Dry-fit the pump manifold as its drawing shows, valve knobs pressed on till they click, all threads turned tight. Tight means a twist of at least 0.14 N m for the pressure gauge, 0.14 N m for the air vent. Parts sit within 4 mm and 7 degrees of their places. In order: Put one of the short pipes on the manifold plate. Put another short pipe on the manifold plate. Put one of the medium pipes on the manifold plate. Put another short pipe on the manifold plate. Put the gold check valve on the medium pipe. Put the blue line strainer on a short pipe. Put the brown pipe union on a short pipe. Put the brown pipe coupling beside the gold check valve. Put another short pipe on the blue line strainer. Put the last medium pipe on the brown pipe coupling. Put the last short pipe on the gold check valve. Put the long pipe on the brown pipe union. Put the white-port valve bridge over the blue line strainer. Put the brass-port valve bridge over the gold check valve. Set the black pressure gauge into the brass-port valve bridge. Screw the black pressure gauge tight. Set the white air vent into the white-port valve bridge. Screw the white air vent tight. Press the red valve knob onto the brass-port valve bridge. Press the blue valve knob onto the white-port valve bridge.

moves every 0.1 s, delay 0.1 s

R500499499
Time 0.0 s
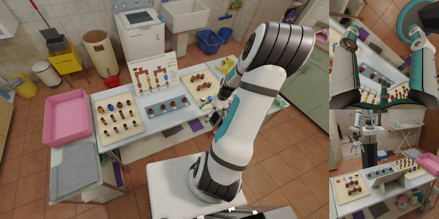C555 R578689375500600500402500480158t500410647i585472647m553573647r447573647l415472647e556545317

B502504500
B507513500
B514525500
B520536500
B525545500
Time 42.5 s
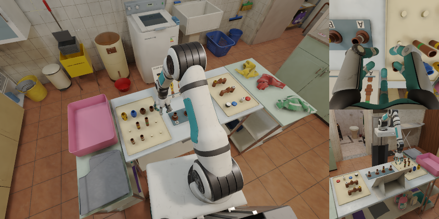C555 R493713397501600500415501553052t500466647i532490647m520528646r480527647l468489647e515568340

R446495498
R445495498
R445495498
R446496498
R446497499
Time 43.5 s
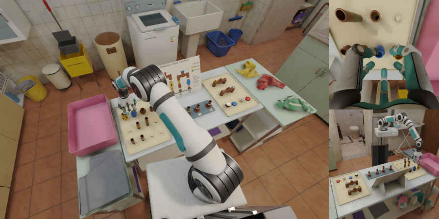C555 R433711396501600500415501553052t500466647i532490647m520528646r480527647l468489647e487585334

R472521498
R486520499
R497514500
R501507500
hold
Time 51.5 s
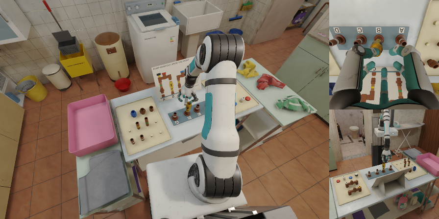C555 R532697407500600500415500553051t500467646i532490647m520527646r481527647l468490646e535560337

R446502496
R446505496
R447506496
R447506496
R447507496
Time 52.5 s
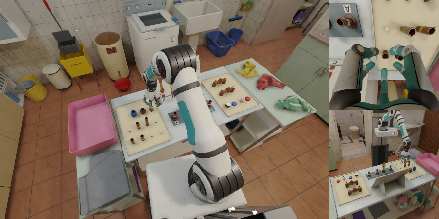C555 R476704404501600500415501553052t500466646i532490647m520528646r480528647l468489646e508569338

R448511497
R449512496
R451516496
R455521496
R466525497
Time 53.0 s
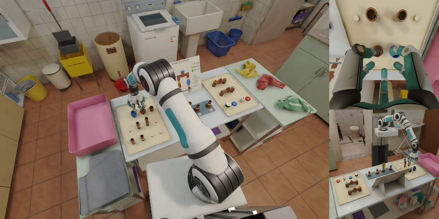C555 R448712402501600499415501553052t500466646i532490647m520528646r480528647l468489646e494582338

R477526498
R489521499
R497514499
R501507499
hold
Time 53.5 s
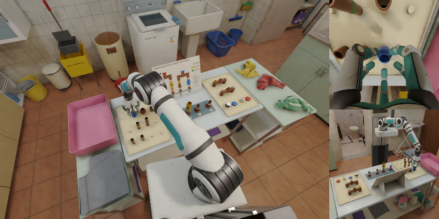C555 R439724402500600500415501553052t500466646i532490647m520528646r480528647l468489646e487596339

hold
hold
hold
hold
R502498499
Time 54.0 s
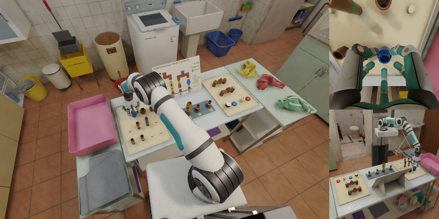C555 R439724402500600500415500553052t500466646i532490647m520528646r480528647l468489646e487596339

hold
hold
R502499500
hold
R501500500t500501500i498500500m500499500r501498500l501501500
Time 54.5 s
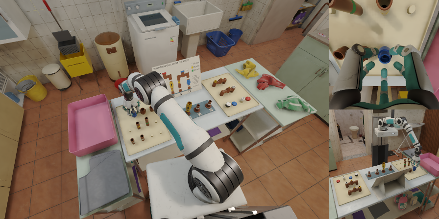C555 R440724402500600500415500553052t500466646i532490647m520528646r480528647l468489646e487596339

R499506501t500504500i495501500m498497500r503496500l504502500
R498513502r503496500
R499514501t500504500i495502500m498497500r503496500l504501500
R501511500t500504500i495502500m498497500r503496500l504501500
R501505500t500504500i495502500m498497500r503496500l504501500
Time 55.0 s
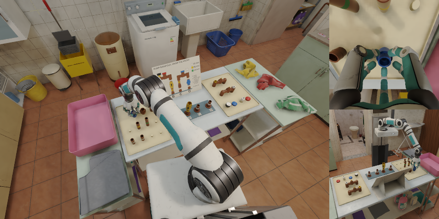C555 R439730403500600500415501553041t500472646i526491647m518524646r484522647l473491646e486602340

R502501499t500504500i495502500m497497500r503496500l504501500
Rt500504500i495502500m497497500r503495500l504501500
Rt500504500i495502500m497497500r503495500l504501500
Rt500504500i500500499m498496500r500500499l504501500
R501499499t500500501m498496500l505502500
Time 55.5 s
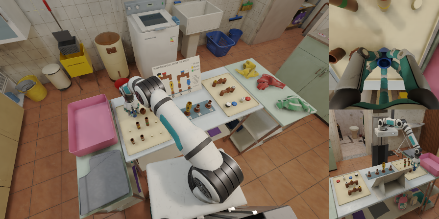C555 R439730403500600500415500553032t500477647i522493648m514520646r486519648l478493647e486602340

Rt500501500i497501499m501500500r502497499l501500500
Rt500506497i488504495m495494496r508489495l508503496
R501497499t500513493i480507490m490487491r513483490l516505490
R503489499t500517491i475508486m486482488r515479486l522507487
R506478500m487483488r515480486l520507487
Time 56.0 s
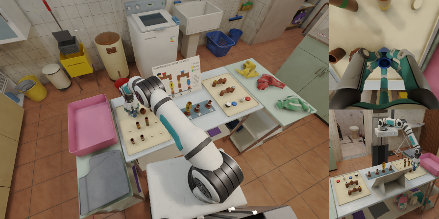C555 R439729403500600500415501553028t500479646i521493647m514518646r487518647l480493646e486602340

R515466502t500515492l520506488
R524458503
R532456504
R538460505
R545467506
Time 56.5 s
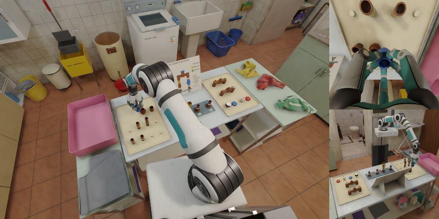C555 R450710405500600500415500553028t500479646i521493647m513518646r486517647l480493646e493585339

R550474507
R553480508
R553483508
R554485507i476507486r516482486l520507488
R555487507
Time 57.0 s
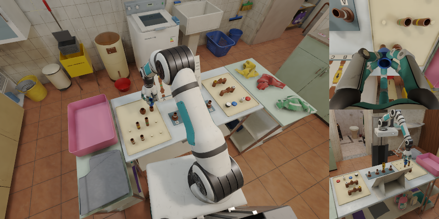C555 R480698409500600500415500553028t500479646i521493647m513518646r487517647l480493646e510568338

R555488508
R555489508
R555490508
R556491508
R556492507
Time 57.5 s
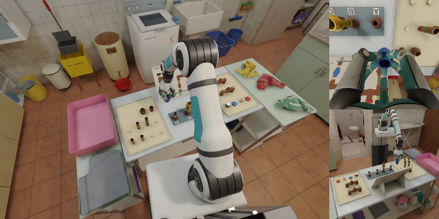C555 R510693414500600500415500553028t500479646i521493647m513518646r487518647l480494646e525563338

R555492508
R555492508
R556493508
R556494508
R556495507
